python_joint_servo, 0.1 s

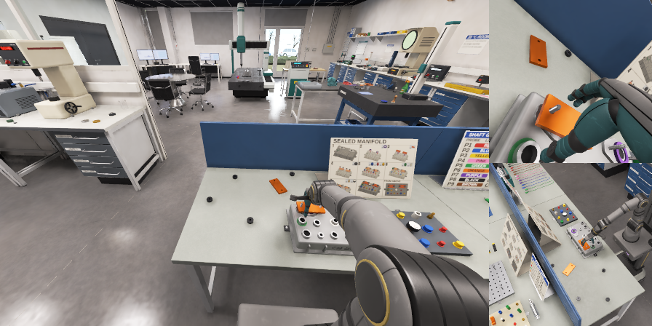R joints -6 -2 -15 123 -12 22 17, 469 -64 112, 0 0 -100, 96 -28 0, 75, tips 13 -5 105, 20 83 106, 5 82 106. Torso joints 510. Base. Camera 26 163 638, 81 4 -59, 5 -100 0
arm.servo_j([-0.108, -0.029, -0.260, 2.152, -0.217, 0.386, 0.300])
arm.gripper.move(0.075)
arm.move_thumb(0.013, -0.005, 0.105)
arm.move_index(0.020, 0.083, 0.106)
arm.move_middle(0.005, 0.082, 0.106)
torso.move(0.510)
base.move(0.000, 0.000, 0.000)

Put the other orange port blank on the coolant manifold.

arm.servo_j([-0.194, 0.149, -0.186, 1.982, -0.668, 0.567, 1.124])
arm.gripper.move(0.076)
arm.move_middle(0.005, 0.082, 0.105)
